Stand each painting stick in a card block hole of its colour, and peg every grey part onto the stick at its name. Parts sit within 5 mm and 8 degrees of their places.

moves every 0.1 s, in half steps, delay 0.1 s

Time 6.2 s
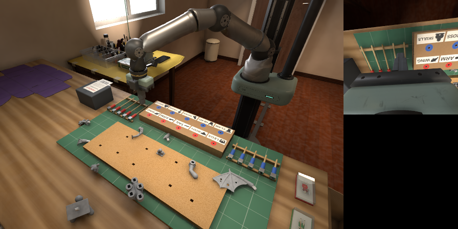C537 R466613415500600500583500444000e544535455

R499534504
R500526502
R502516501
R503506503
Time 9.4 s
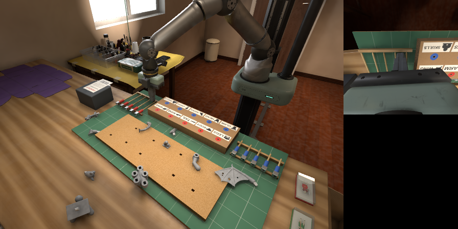C537 R475615428500600500583500445000e550521462

R502450500
R500460500
R500476500
R500488500
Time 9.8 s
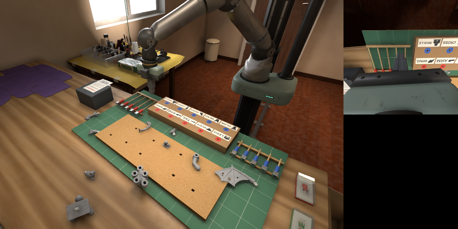C537 R475606428500600500583500445000e553517463

hold
hold
hold
R500502484497502503540
R503502462491502506540
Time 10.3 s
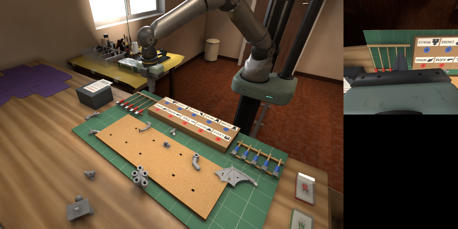C537 R475605428500600500583500445000e553517464

R508502432484504510540
R508500409479506514530
R508500395475508515500
R509500388473508517500
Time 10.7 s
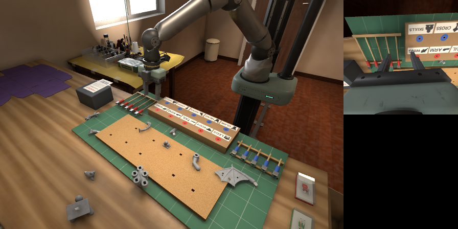C537 R476605414492599489582500442057e555516461

R508500386473508517500
R510498386473508515500
R509498388473506515500
R509498388471506516500
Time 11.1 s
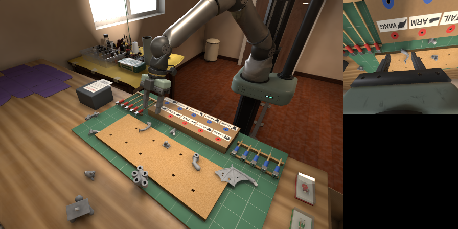C537 R478605389480593471578498437057e558516455

R510498386471508516500
R511498388471508516500
R511498388471506516500
R509498388471506516500
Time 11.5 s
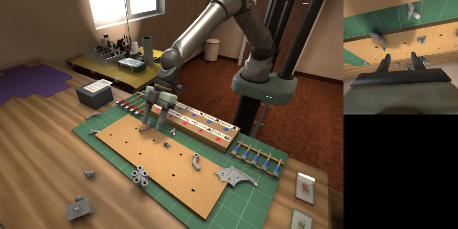C537 R480604364467582453575493434057e560520448

R509496388470506514500
R508498395472504513500
R502502411478504512500
R498506426484502508500
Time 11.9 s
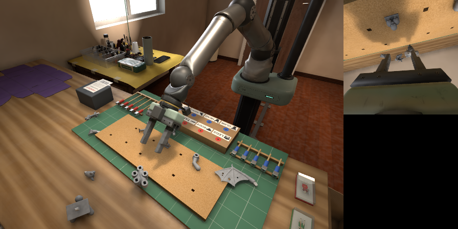C537 R482604340457567439573486433057e561528438

R495508454489502505500
R493508481
R497504495
hold
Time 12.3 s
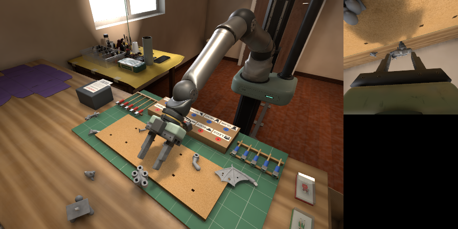C537 R481605329453560435573484433057e561535432

hold
R497504495
R493510487
R489518480
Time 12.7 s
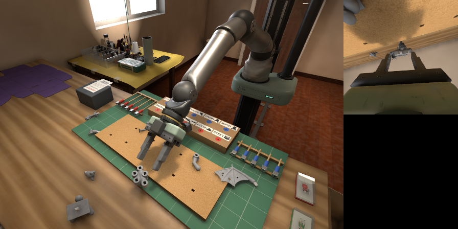C537 R481606328453559435573484433057e561536432

R486518479
R487514483
R491510490
hold
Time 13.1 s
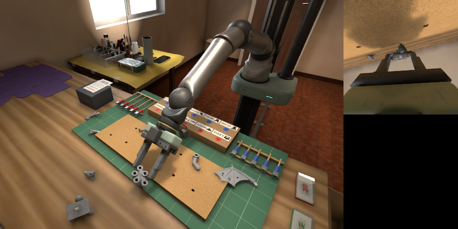C537 R478609324454560435573484433057e560544428

hold
hold
R500500500500498498496
hold
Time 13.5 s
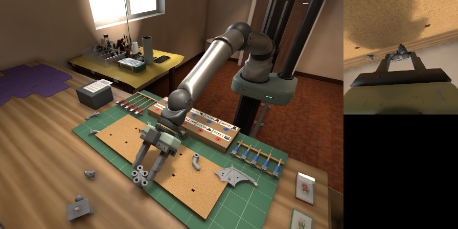C537 R478610324453560435573484433057e560545428

R500500500500500500496
hold
R500500500500500500496
hold
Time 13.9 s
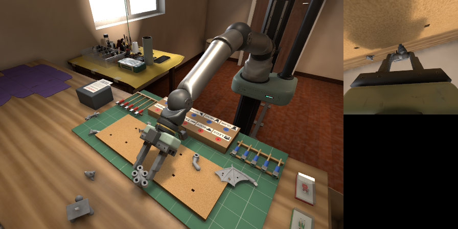C537 R478610324454560434573483434050e559545428

R500500500500500500496
hold
hold
R500500500500500500496
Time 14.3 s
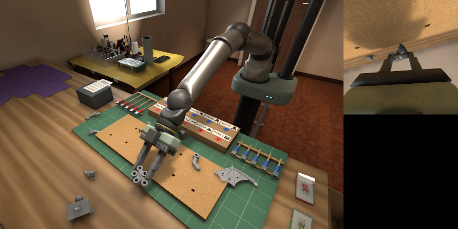C537 R478610324454560434573483434044e559545428

R500500500500500500496
R500500500500500500505
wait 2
R500494500
R500486500
R499474504500502498500
R496468509499504494500
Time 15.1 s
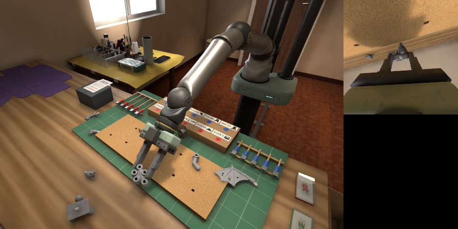C537 R478608324454560434573483434044e559545428

R491472521497508486500
R486482533495512481500
R484492541492516475500
R482496544491518471500
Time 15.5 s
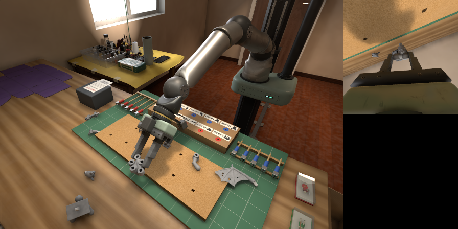C537 R475603329456563436565473429044e559540431

R481502546493518471500
R481502546495520472500
R481500546495520472500
R481502546493520473500
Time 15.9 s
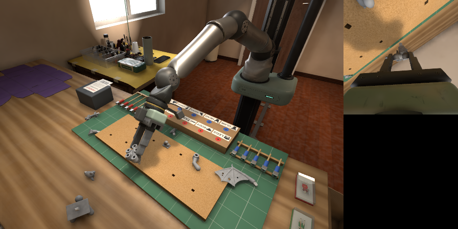C537 R471603339461568438546456423044e556537436

R481504548495522472500
R483502546495522472500
R483500546495522472500
R479500549495522472500
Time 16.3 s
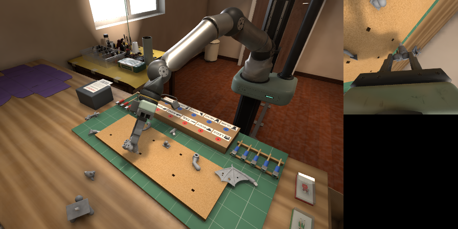C537 R467603350466573441523445420044e554535440

R481500546496522474500
R481502546497522474500
R481502546497522474500
R481502546497524474500
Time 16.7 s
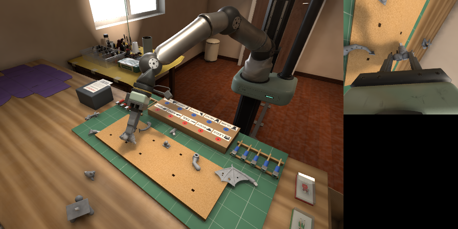C537 R463603360472578444497441420044e551535444

R481500546497524474500
R481500546500524475500
R481502548500524475500
R483502546500526475500
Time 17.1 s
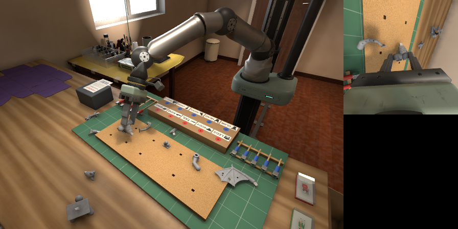C537 R459604371477582447471443423044e548536447

R481502548500526475500
R483502546500524477500
R482504544501524479500
R485508537499522482500
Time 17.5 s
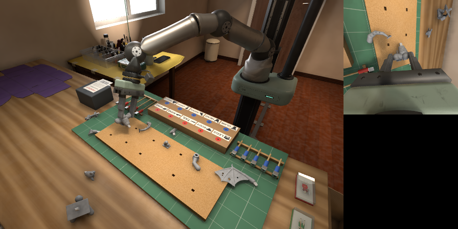C537 R455604381483586451447450432044e545538450

R490516525501514487500
R494522516500508492500
R498518507
R499512502
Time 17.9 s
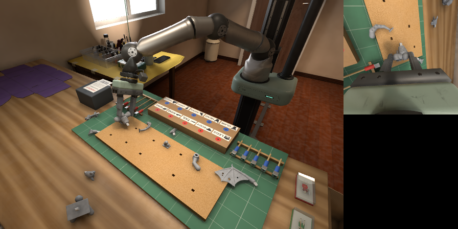C537 R453608386486587453436456438044e542541452

R500506498
hold
R500500500
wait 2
R500502500
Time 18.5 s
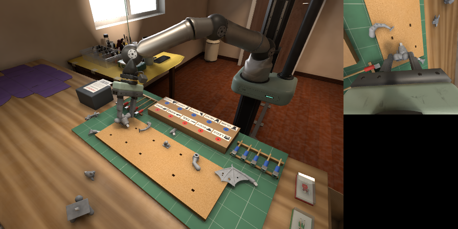C537 R453609386486587453436455438044e542542452

R500506500
R500508500500502500500
R500506500
hold
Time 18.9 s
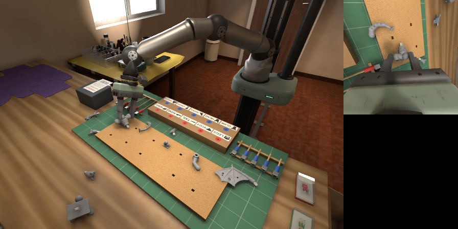C537 R453610386485587453435455438044e542542452

R502502500500500500511
hold
R500500500
hold
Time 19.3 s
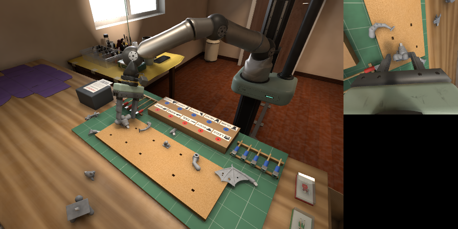C537 R453611386485587453435455438055e542542451

R500500502
R501494504
R502488508
R503478514
R504468516
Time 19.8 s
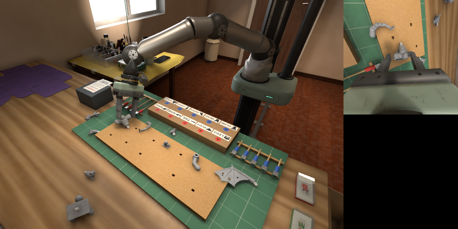C537 R453609387485587453435455438055e543541452

R505470513
R504482509
R501492506
hold
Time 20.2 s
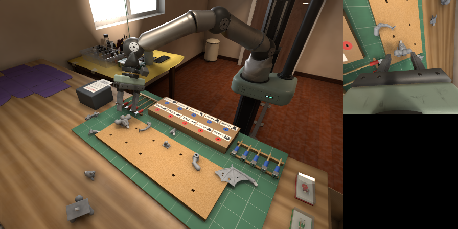C537 R454604390485587453435455438055e544536454

hold
hold
R500500502502496501496
R501502506505490505500
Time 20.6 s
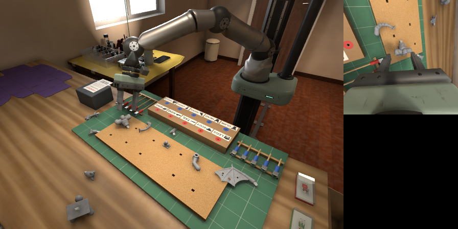C537 R454603390485587453436455438055e544536454

R501502512508482508500
R500502516513476509496
R499504519515472511500
R501506520515470511496
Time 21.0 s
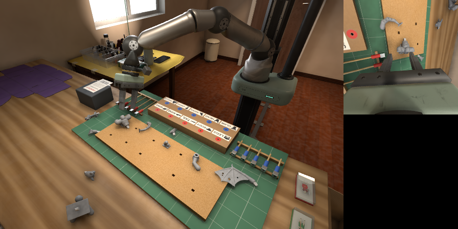C537 R454604393487590458449457426047e544536454

R502504522513470511500
R501504520513470511496
R501504520515470509500
R502504522515468509496
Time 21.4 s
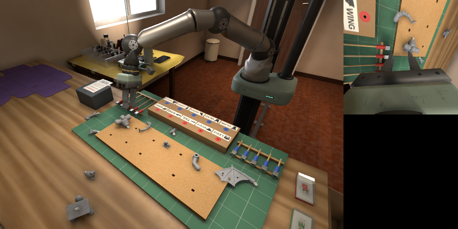C537 R455605397488593464471462412039e544536454

R500504523515468509500
R501502520514468507496
R499504521514468507500
R500504523514468507496
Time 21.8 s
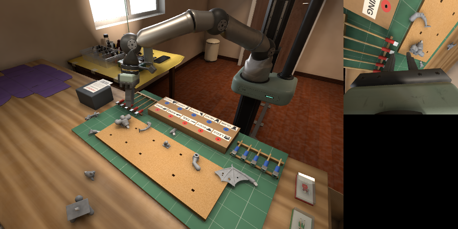C537 R455606402491596472496472404031e543537455

R501502520514468505500
R501504520514468505496
R501504520514468505500
R501502520513468503500
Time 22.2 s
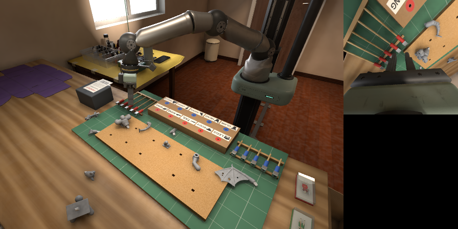C537 R455607407492598480521482404023e542539455

R501504520513468503500
R502504522513468503500
R503502520513466501500
R501502520513466501500
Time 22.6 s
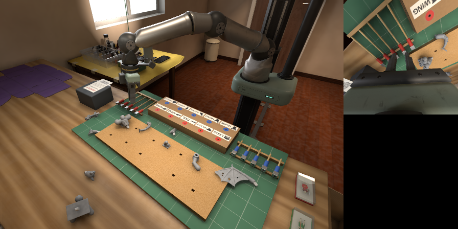C537 R455607412494599488545492411023e541540455

R501504520513468501500
R501504520512468499500
R501504520512466497500
R499506521510468499500
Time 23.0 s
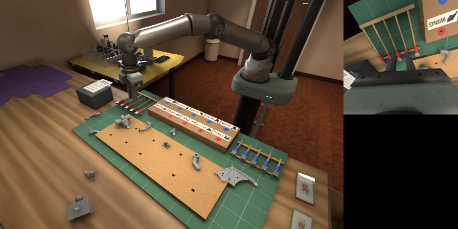C537 R456608416496600497566500425023e540542455

R500510516508476500500
R501516512506482499500
R500518506504490499500
R499514502
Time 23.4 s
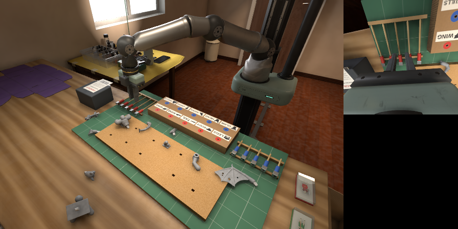C537 R456611420498600502578503438023e540543455

hold
hold
hold
R492496508503500503500
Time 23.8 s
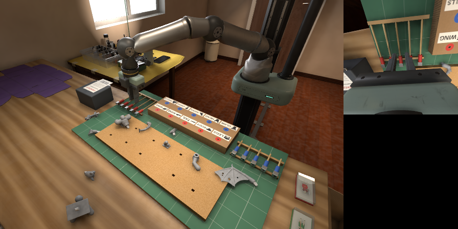C537 R456612420497600502578503438023e539544455

R481492515506500507500
R474494519506500509500
R472502521506500507500
R481506515503500505500
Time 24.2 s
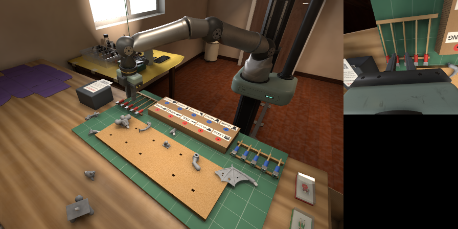C537 R451611423493600506578509438023e539545455

R491508506
R498506500
hold
R500500500
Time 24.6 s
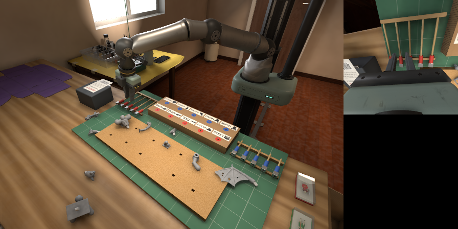C537 R449612424491599507578511439023e538547455

hold
R501500498
R507498488
R514494476500498502500
